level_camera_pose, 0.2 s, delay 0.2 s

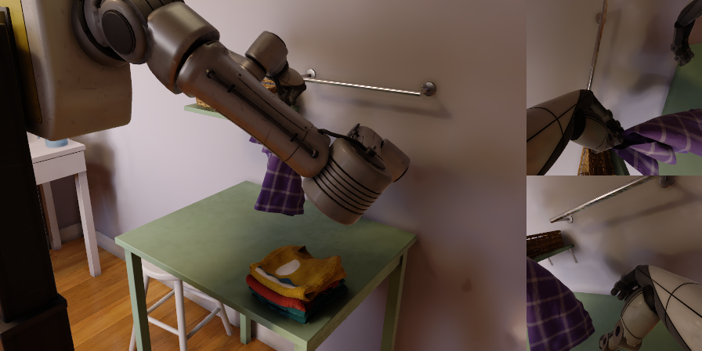R 200 435 1096, -61 64 48, 58 -6 81, 70, tips 12 8 134, 25 94 135, 6 94 135, -11 94 131. L 52 270 1213, -28 79 55, -84 8 -54, 0, tips 18 -45 135, 26 -56 136, 6 -54 137, -11 -51 131. Base. Camera 662, 0 36 93, 100 0 0
R550609524439564548558494581070t500500500i500500500m500500500r500500500 L513568553472579555416508446000t500500500i500500500m500500500r500500500 B500500500

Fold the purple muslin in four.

L514567554460567563416502445000t504468485i494520491m499512494
